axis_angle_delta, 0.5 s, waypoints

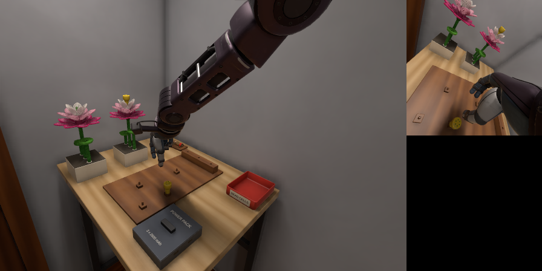R 354 -250 124, 0 0 -100, 89 45 1, 34, tips 12 16 104, 20 63 105, 5 63 105, -8 34 55, -18 33 50. Base. Camera -127 -368 402, 92 0 -38, 3 -100 7

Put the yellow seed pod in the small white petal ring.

position: -1.0 -2.6 -4.4; rotation: -0.60 0.35 -0.72 0.1; gripper: 3.4; thumb: 0.0 0.0 0.0; index: 0.0 -0.1 0.0; middle: 0.0 0.0 0.0; ring: 0.0 0.0 0.1; little: 0.0 0.0 0.0
base: 0.0 0.0 0.0
